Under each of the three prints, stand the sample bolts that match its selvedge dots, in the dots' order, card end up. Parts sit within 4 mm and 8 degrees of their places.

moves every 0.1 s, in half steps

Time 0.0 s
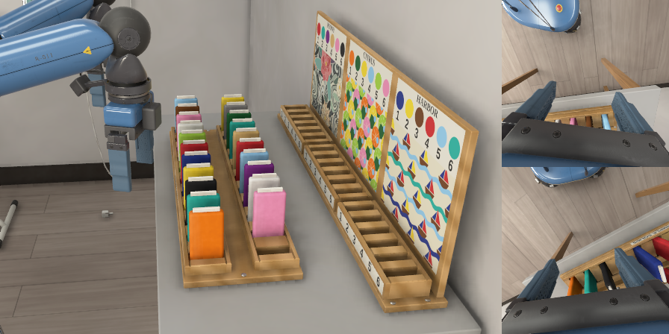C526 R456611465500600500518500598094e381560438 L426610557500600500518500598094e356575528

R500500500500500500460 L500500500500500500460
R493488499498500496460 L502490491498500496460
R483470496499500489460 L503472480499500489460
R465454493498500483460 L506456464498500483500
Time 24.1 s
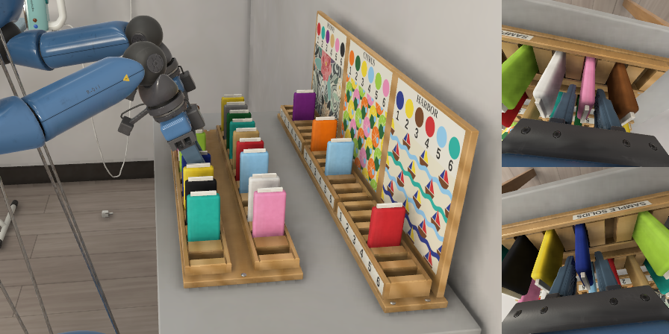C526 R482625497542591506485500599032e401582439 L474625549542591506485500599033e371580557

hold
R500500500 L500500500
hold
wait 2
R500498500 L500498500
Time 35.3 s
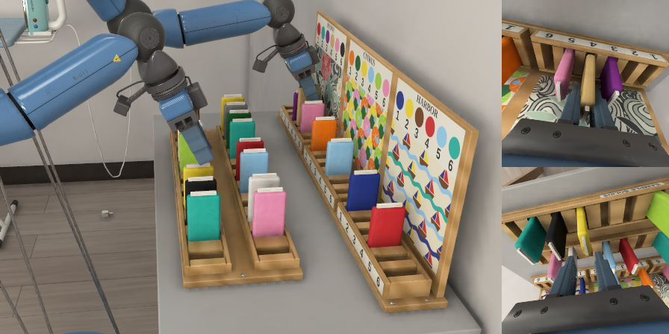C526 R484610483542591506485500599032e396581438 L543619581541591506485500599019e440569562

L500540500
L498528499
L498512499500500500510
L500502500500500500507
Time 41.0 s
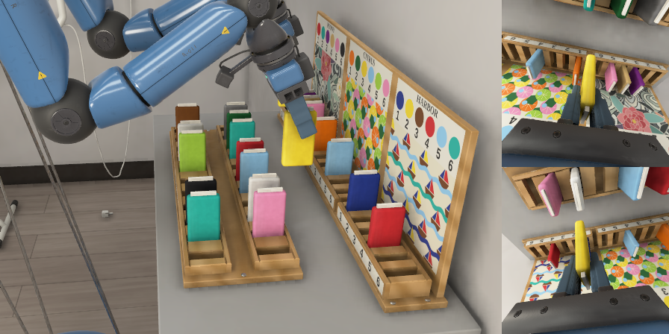C526 R529594475541591507484500599019e437578454 L531594546541591507485500599019e433573550

R581516465 L556500417
R580528480 L558510421
R579540491 L557522428
R570548502 L550546453
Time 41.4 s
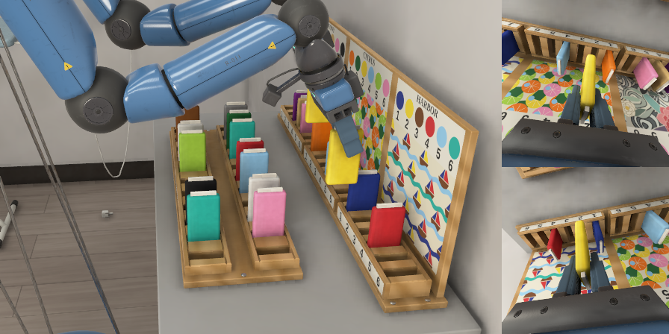C526 R548601470541591507484500599019e449573454 L544597528541591507485500599019e445565542

R559552509 L542566480
R545552511 L528570497
R531546509 L516560502
R516534505 L506544505
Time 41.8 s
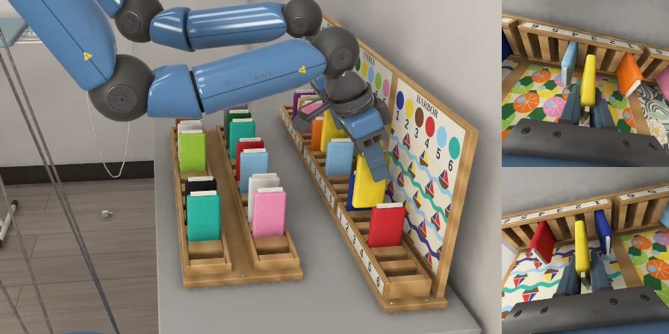C526 R559612471541591507484500599019e456569455 L551611526541591506485500599019e449562540

R505524504 L500528503
R499512502 L499514502
hold
hold
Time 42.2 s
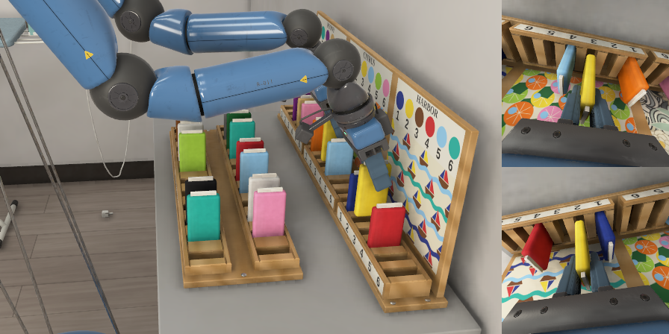C526 R560615471542591507484500599019e457569455 L551615526542591506485500599019e449562540

hold
hold
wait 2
R500514500 L498514499
R500530500 L498530499
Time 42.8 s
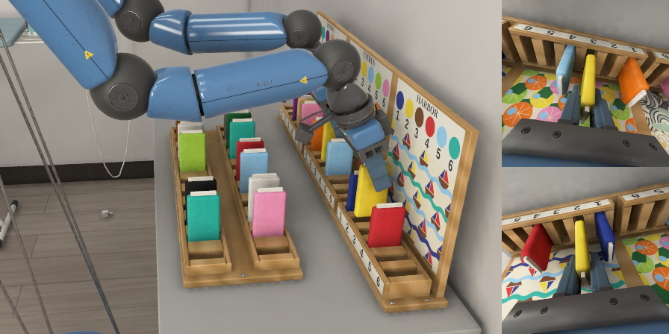C526 R560617472542591507484500599019e457569455 L551616526542591506485500599019e449562540

R499540502 L499540502
R499540502 L499540502
R498528499 L500528500
R498512499500502500510 L500512500500500500510
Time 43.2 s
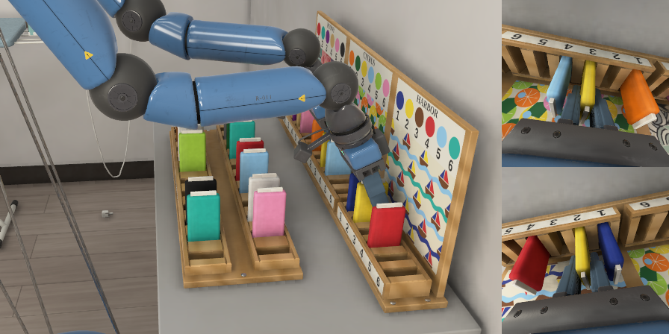C526 R560625472542591507484500599019e456569455 L551625526542591506485500599019e449561540

R498504499500502500507 L498502499500500500507
hold
R500500500 L500500500
hold
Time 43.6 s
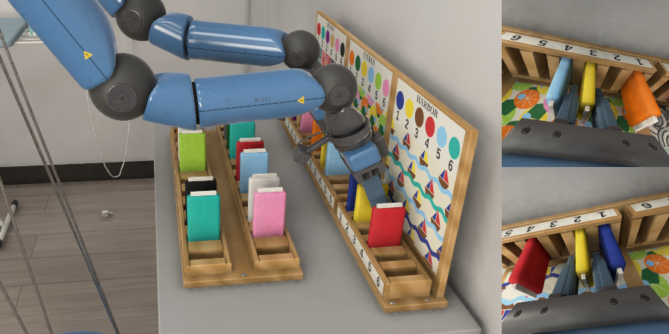C526 R560625471542591506485500599026e456569455 L551625526542591506485500599026e450561540

hold
R497496500 L496496499
R483484499 L481484498
R465470495 L465470495
